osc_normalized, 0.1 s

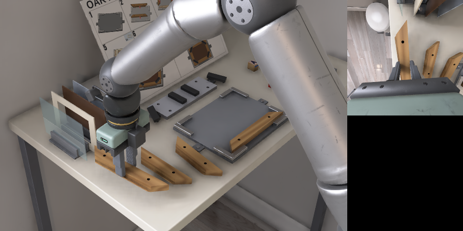R 555 32 910, 0 0 -100, 12 -99 0, 25. Camera -93 570 1665, 55 -58 -60, -72 -69 0

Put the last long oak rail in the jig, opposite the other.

[-0.015, -0.137, 0.043, 0.001, -0.001, 0.160, 1.00]
